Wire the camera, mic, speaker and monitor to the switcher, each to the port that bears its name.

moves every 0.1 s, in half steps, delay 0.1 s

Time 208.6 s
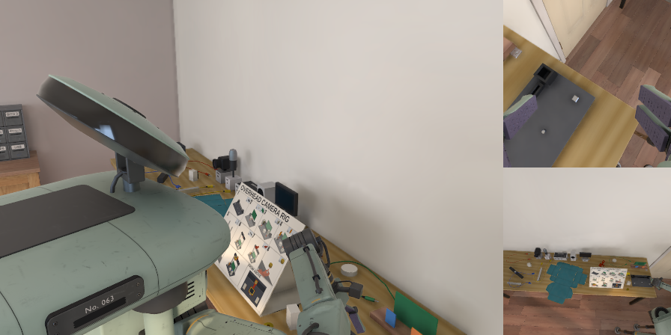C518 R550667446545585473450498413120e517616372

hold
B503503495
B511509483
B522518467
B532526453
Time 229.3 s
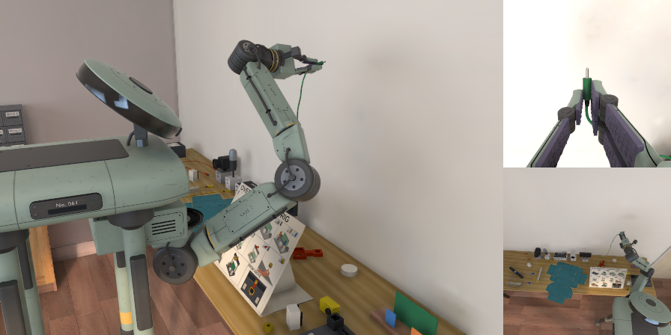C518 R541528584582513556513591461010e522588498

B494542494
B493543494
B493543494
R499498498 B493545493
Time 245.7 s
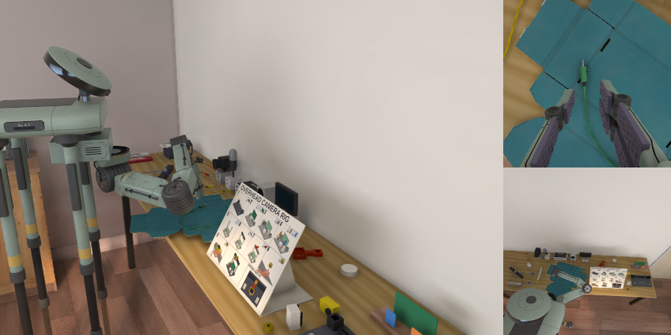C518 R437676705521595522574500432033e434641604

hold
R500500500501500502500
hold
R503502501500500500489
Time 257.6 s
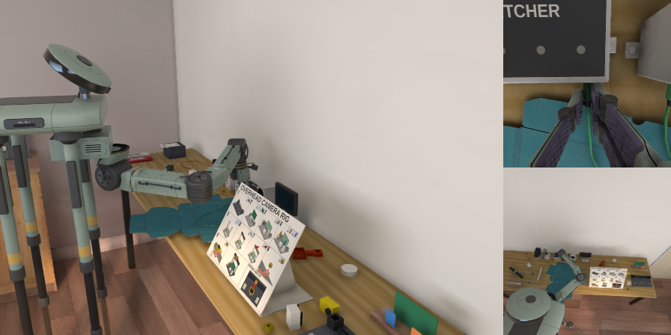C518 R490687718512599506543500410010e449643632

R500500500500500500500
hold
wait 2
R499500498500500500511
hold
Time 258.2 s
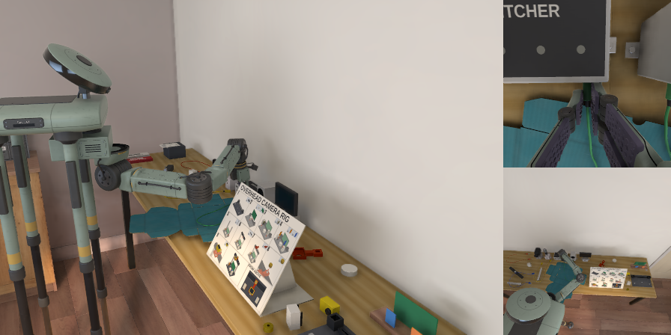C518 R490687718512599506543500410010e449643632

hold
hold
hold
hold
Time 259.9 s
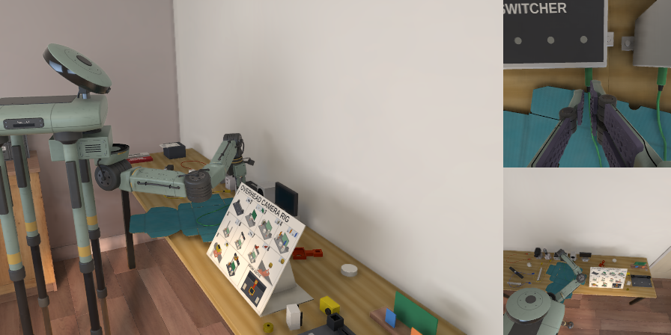C518 R485679717515599507543500409004e449641630

R461462529516510473500
R462476543517512471500e497490492
R460486554516514473500
R455494571514518480500
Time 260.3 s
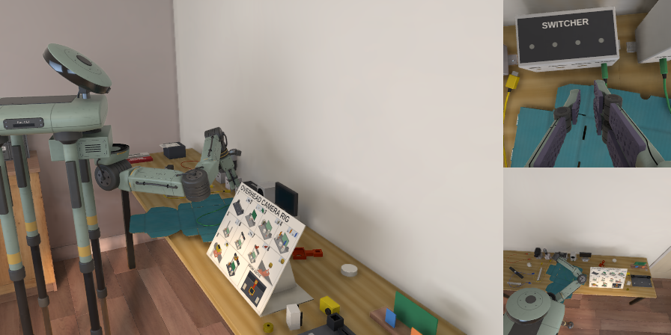C518 R477671724535592516536503407022e447638627

R452498587511524488500
R451502596502526495500
R450504594496526499500e523456625
R452510591493524498500e511440628
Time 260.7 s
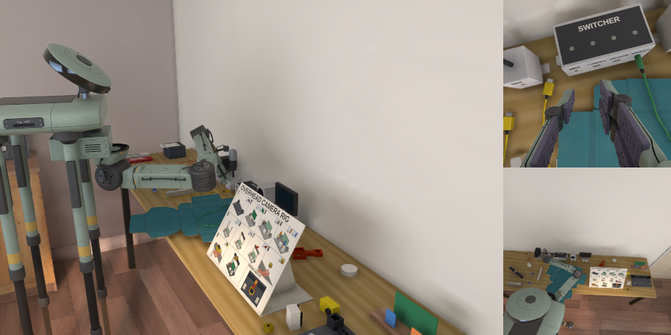C518 R467671742545588514520505402033e452636643

R454514586492520496500e498436621
R463520575496516495500e492454603
R474524560498512494500e491478577
R490530537
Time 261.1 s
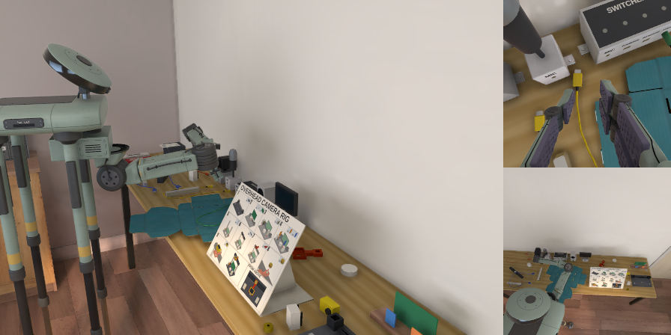C518 R458675759549587503505500400033e452624669

R499530522
R503518509502500499500
hold
hold
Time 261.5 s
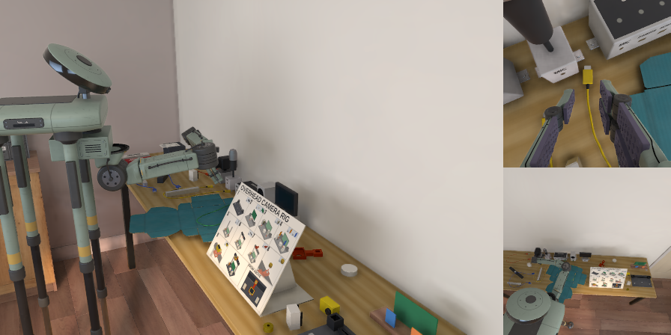C518 R457679764550587502504500400033e451625676

hold
R512510498499498504494
R523520500499498509500
R532532499500500513500
R532538499500500517500
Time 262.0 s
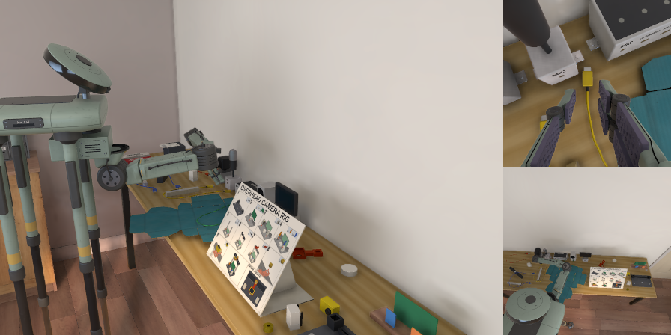C518 R460681764547588502505500400028e452627675

R527542499500498517500
R518538502500498511500
R509530501500500506500
R503520501
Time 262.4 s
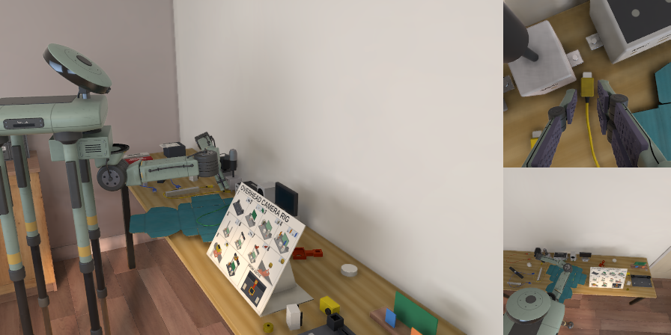C518 R465690764537593502505500400028e453633673

R502510499
hold
hold
R500500500500500500473
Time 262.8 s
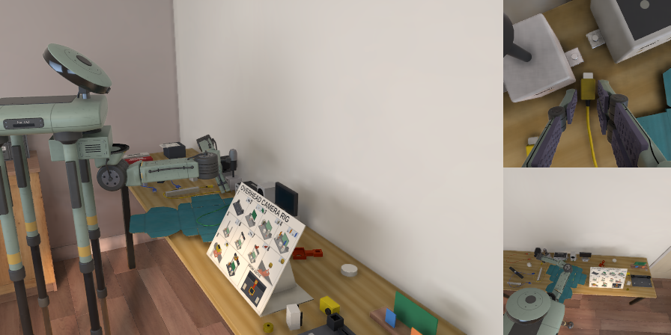C518 R466692764536593502505500400027e453635673

hold
hold
hold
hold
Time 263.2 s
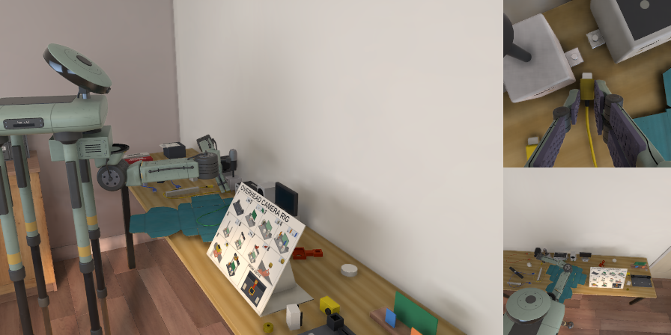C518 R466692764536593502505500400019e453635673

hold
hold
hold
hold
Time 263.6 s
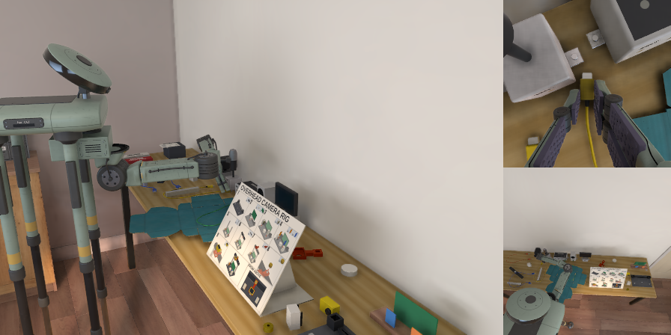C518 R466692764536593502505500400018e453635673

hold
R492484496e499484498
R484466491
R473450478503496497500
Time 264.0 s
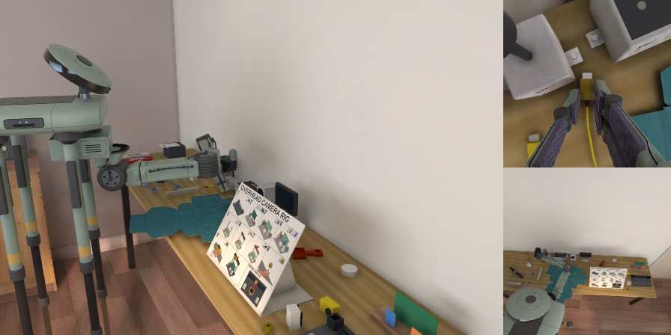C518 R465690763536593502505500400018e453634673

R467444461504490494500
R470442439505484490500
R476446421506480487500
R492454405505476490500e487474379
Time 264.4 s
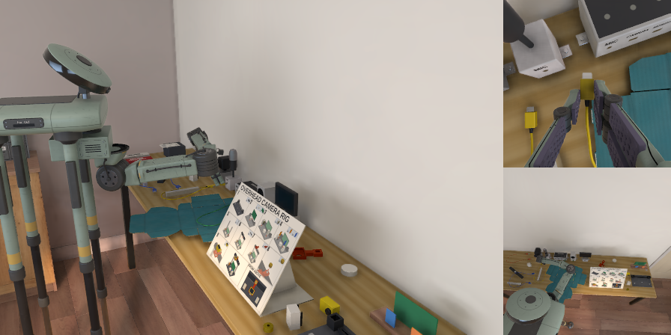C518 R459678754541591509514503401018e453628663

R508466397500472494500
R525484396495470498500
R536504404494472500500
R546524420494478502500
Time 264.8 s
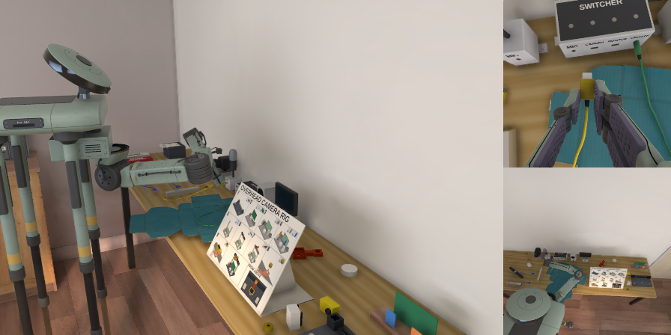C518 R461673732543589517534502406018e449626636

R550540438495482504500
R547548466495488504500
R541546490497494503500e497518491
R529536505
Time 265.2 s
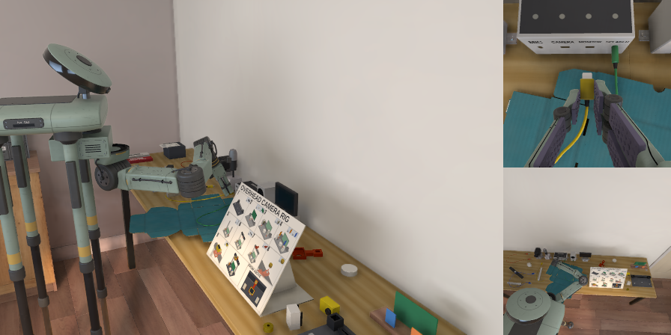C518 R471681722538590519545500410018e444633620

R522520507
R512510504
hold
R500500500
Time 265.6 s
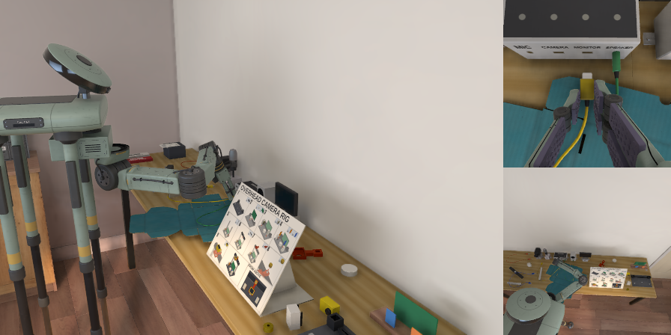C518 R475685723538591519545500411018e445635621

hold
R503500501
R510500505499500503500
R516500509496500508500
R524502513496500508500
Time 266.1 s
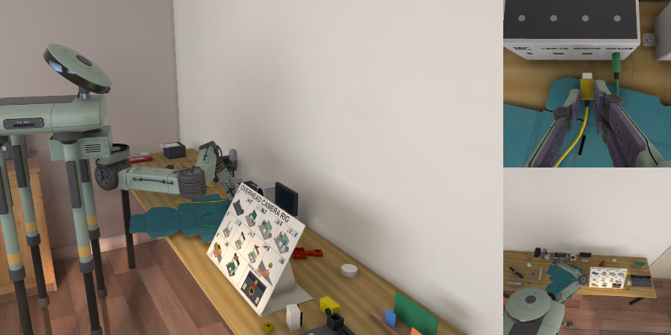C518 R476685723537591519545500411018e445635622

R526502514496500508500
R520502510
R515500507
R513500506
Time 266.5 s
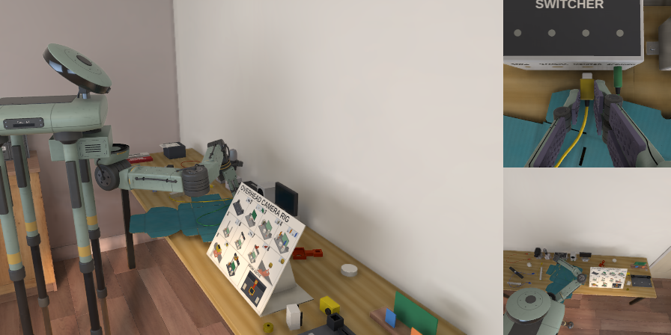C518 R481686726532593516545500411018e447635627

R511500507
R511500507
R513500506
hold
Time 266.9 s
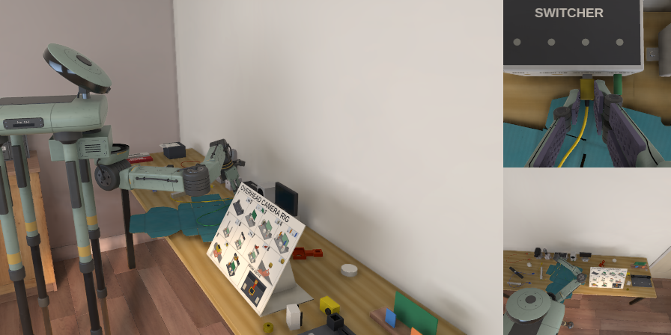C518 R483686727532593516545500410018e448635628

hold
hold
R510502505503500497500
R515502507502500495500
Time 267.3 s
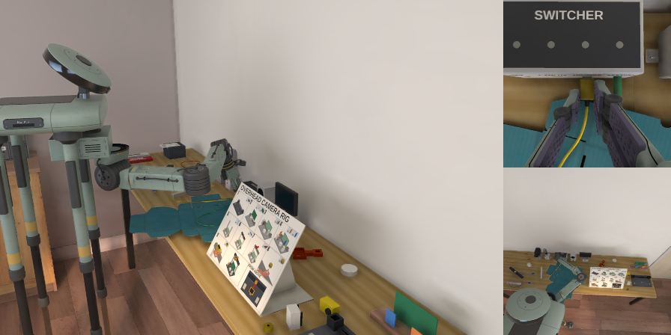C518 R484685727532593516545500410018e448635629

R516502509
R518502509502500495500
R520502510
R526502512504500494500
